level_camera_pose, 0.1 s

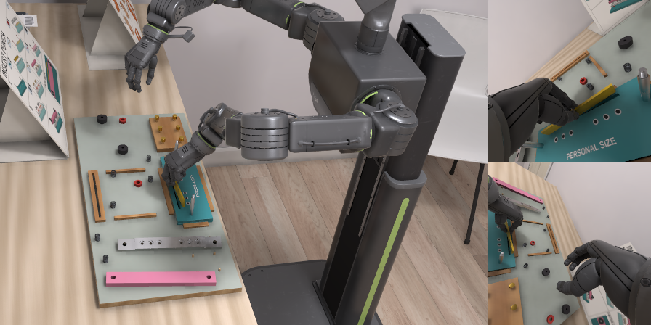R -121 1003 1530, 0 100 0, -57 0 -82, 30, tips 13 18 105, 20 61 105, 5 60 105, -8 34 55, -18 33 51. L -16 1154 1349, -5 100 0, 91 5 42, 0, tips 13 -32 105, 20 -43 106, 5 -45 104, -9 -36 47, -18 -35 43. Base. Camera 1208, 8 62 78, 99 -14 0
R470751633500600500443500418030t500500500i500500500m500500500r500500500l500500500 L496788587495600500591505542000t500500500i500500500m500500500r500500500l500500500 B500500500

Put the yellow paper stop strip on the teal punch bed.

R470751633500600500443500418031 Lt503486495i499504498m500504498
